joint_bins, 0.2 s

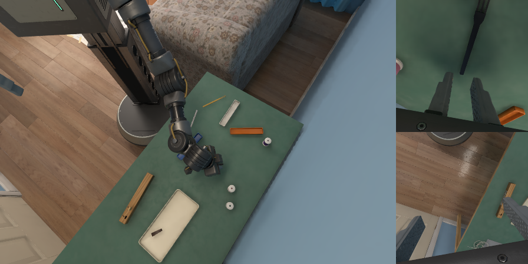R joints 150 -9 -132 95 -28 54 -157, 457 22 1299, 0 0 -100, 0 100 0, 110. L joints 32 22 -5 55 40 -89 54, 550 575 842, -7 36 -93, -98 -20 0, 26. Torso joints 852. Camera 702 551 1671, -34 -7 -94, -1 100 -7

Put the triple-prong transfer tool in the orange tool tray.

128 128 128 128 128 128 128 255 130 124 133 115 124 141 131 60 128
